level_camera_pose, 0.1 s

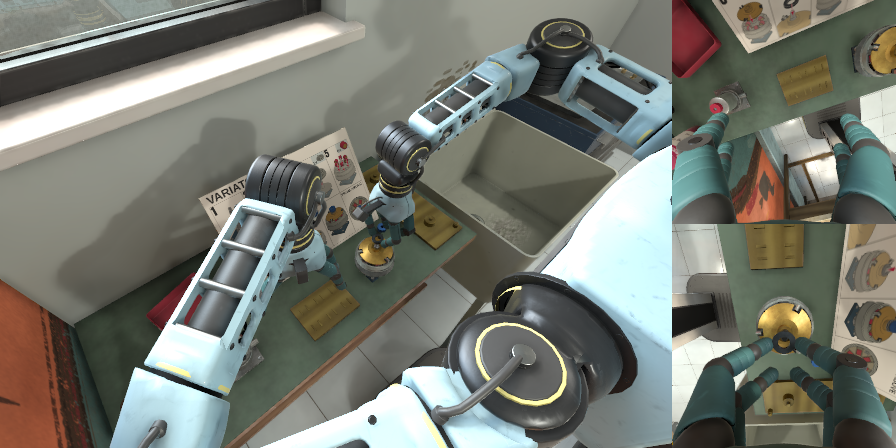R 111 564 432, 0 100 -1, -61 0 79, 21, tips 19 -18 131, 19 19 131, -19 14 130, -19 -14 130. L -54 488 265, 0 100 0, 95 0 32, 112, tips 19 67 131, 19 -66 131, -19 -66 131, -19 66 131. Base. Camera 684, 1 78 63, 100 -1 0
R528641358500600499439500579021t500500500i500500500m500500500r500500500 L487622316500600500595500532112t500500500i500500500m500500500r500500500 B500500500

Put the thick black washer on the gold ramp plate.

R528642358500600499439500579005t500508498i500487496m500491497r500509497
